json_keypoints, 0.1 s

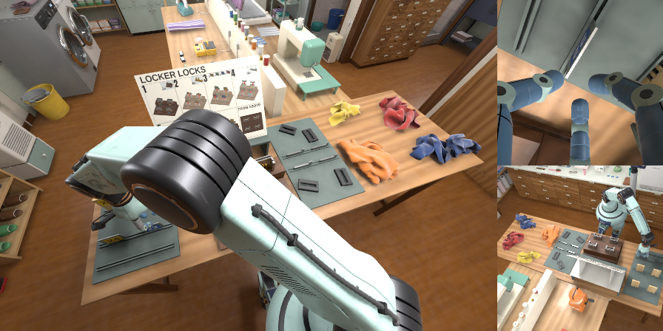R 287 501 112, -1 -2 -100, 98 18 -2, 25, tips 0 -26 147, 15 9 147, -15 9 147. Base. Camera 42 201 715, 55 -8 -83, -14 -99 0
{"arm": {"points": [288.8, 503.0, 232.3, 265.0, 496.6, 112.7, 309.2, 504.6, 111.9], "thumb": [0.0, -26.1, 146.6], "index": [15.2, 9.0, 146.5], "middle": [-15.1, 8.7, 146.5]}, "base": [0.0, 0.0, 0.000]}

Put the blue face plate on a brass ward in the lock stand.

{"arm": {"points": [281.4, 517.7, 221.7, 259.0, 513.3, 101.8, 303.0, 521.1, 101.6], "thumb": [0.0, -26.6, 146.6], "index": [15.3, 9.0, 146.4], "middle": [-15.1, 8.5, 146.5]}}
